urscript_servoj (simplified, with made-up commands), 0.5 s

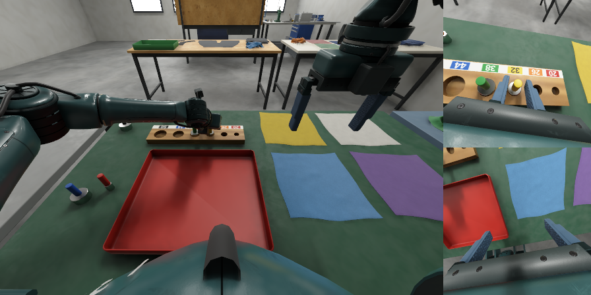R joints 133 50 -104 113 -57 98 -118, 365 -201 258, 0 0 -100, 0 -100 0, 110. L joints 94 22 -107 89 -132 57 78, 628 49 69, 71 -10 -70, -15 -99 0, 33. Torso joints 317. Base. Head 0 43. Camera 112 0 430, 73 0 -68, 0 -100 0
right: servoj([2.3192, 0.8697, -1.8092, 1.9671, -1.0024, 1.7086, -2.0626])
right: rq_move(0)
left: servoj([1.6490, 0.3849, -1.8592, 1.5565, -2.2972, 0.9895, 1.3530])
left: rq_move(179)
set_torso([0.317])
set_base([0.000, 0.000, 0.0000])
set_head([0.0014, 0.7506])

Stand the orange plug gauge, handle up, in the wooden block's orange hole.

left: servoj([1.7155, 0.4255, -1.8148, 1.5454, -2.1902, 1.0099, 1.2453])
left: rq_move(165)
